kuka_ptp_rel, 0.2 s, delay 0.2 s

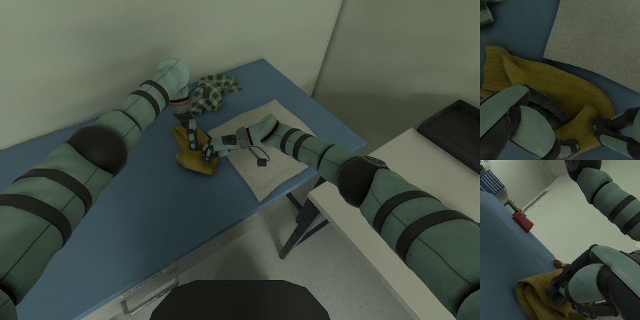R joints 65 13 -64 40 -52 69 58, 509 99 830, -10 60 -79, -13 78 61, 0, tips 11 49 99, 17 34 102, 4 31 100. L joints 73 17 -36 30 104 -127 77, 542 138 849, -81 -18 -55, -54 -12 83, 26, tips 13 -20 104, 18 -58 105, 3 -59 105. Torso joints 250. Base. Head 0 48. Camera 134 0 1365, 57 0 -82, 0 -100 0

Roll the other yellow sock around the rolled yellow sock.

L: PTP_REL {A1 0.21, A2 0.00, A3 0.03, A4 -0.32, A5 -0.28, A6 0.36, A7 -0.22}
L: GRIP(25.7)
